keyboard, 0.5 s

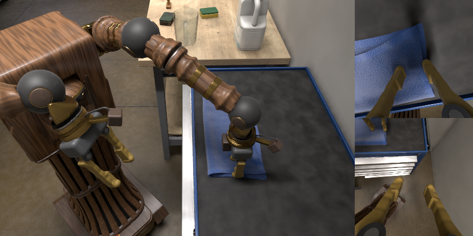R -136 466 291, 46 87 -17, -33 -1 -94, 45. L 145 632 400, 5 100 0, -3 0 -100, 38. Camera 1613, -2 74 68, 100 3 0

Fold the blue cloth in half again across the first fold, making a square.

L> f1 x3
